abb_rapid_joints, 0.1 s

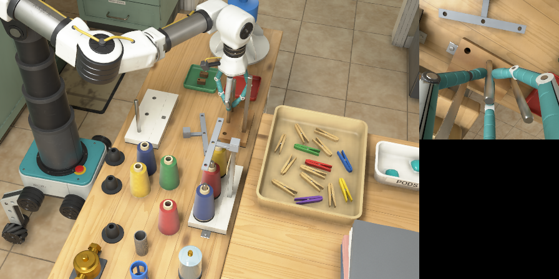R joints 72 23 -83 80 73 -87 -32, 654 -93 96, 0 0 -100, 5 100 0, 7, tips 0 -10 200, 8 6 198, -8 6 199. Torso joints 463. Base. Camera 779 -1217 1214, -10 65 -75, 98 19 3
MoveAbsJ [71.6,23.4,-82.6,79.5,72.9,-86.8,-31.5], vmax, fine, tool0;
g_MoveTo 7.0;
Set_thumb [0.0,-9.9,199.7];
Set_index [8.0,6.2,198.5];
Set_middle [-7.9,5.7,198.5];
Set_torso [462.7];
Set_base [0.0,0.0,0.0];

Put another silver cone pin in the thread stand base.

MoveAbsJ [72.1,23.6,-82.3,80.0,73.3,-87.5,-31.3], vmax, fine, tool0;
g_MoveTo 0.0;
Set_thumb [0.0,1.5,195.4];
Set_index [-2.0,-2.0,194.4];
Set_middle [3.1,-1.5,193.6];
Set_base [0.1,0.0,0.0];
